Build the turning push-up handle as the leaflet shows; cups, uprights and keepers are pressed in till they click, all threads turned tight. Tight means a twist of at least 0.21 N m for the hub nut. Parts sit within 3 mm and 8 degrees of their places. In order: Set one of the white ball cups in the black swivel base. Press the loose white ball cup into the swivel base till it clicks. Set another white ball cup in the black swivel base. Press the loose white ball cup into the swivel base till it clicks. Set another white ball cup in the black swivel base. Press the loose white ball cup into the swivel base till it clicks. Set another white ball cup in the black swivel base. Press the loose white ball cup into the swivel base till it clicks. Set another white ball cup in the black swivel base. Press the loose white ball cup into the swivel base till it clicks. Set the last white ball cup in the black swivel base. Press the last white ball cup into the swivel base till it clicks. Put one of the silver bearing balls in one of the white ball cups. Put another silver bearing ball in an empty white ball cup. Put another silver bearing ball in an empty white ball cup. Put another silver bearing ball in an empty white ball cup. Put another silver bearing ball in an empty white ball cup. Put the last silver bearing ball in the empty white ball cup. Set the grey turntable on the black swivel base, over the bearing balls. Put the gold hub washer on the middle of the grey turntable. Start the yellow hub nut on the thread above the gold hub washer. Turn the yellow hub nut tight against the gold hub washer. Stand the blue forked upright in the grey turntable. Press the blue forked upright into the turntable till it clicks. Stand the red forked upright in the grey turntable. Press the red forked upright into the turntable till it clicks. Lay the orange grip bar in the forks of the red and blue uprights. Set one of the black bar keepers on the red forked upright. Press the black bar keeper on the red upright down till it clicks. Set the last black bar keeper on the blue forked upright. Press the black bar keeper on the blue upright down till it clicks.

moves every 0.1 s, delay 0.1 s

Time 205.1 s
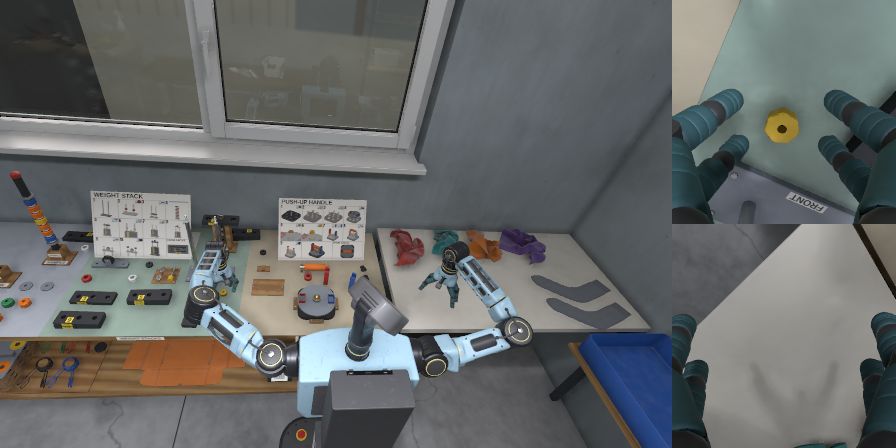C540 R624758473500600499420501560112t519434631i519566631m481566631r481434631e659725409 L411799493505600493417500445049t519532631i519467631m481468631r481532631e418730423

L500516499t500499500i500502500m500501500r500499500
L500512499t500496499i500506499m500506499r500494499
Lt500498500i500503500m500502500r500498500
Lt500497499i500505499m500505499r500495499
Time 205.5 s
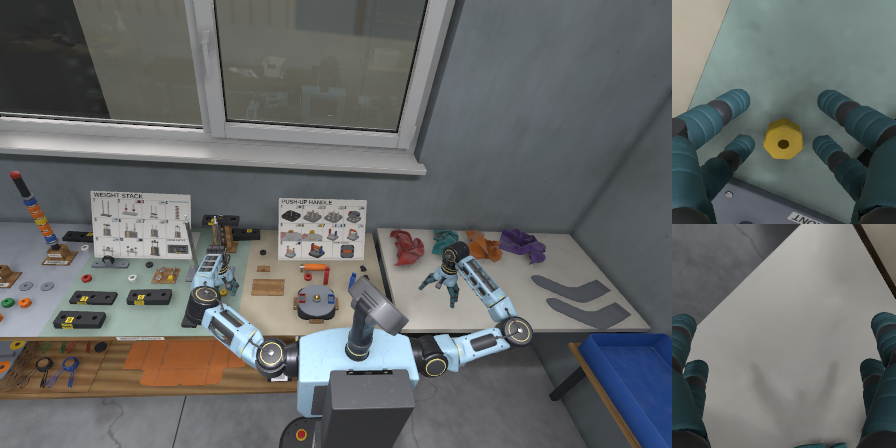C540 R624758473500600499420501560112t519434631i519566631m481566631r481434631e659725409 L411805493505600493417500445040t519528631i519472631m481472631r481528631e418731423

Lt500500501i500500501m500500501r500500501
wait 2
Lm500499500r500501500
Lt500493500i500507500m500507500r500494500
L500500499t500487500i500513500m500513500r500487500
